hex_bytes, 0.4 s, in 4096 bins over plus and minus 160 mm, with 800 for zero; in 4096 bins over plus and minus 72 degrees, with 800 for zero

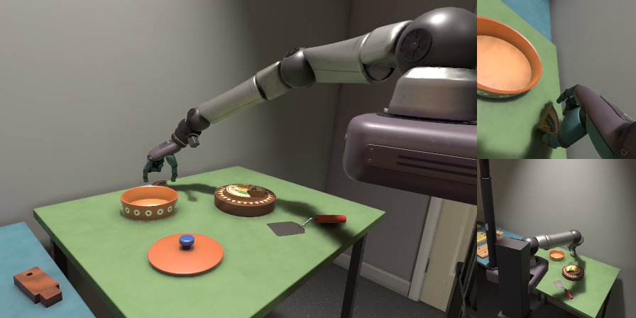R -238 311 937, -8 98 19, -95 -2 -30, 48, tips 14 4 124, 15 90 126, 6 44 74, -10 40 66, -21 39 60. Base. Camera 354, 2 24 97, 100 -7 0

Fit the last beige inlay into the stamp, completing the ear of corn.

82080288E8008008009557FF8408008037C7800800800800800800800800800800800800800
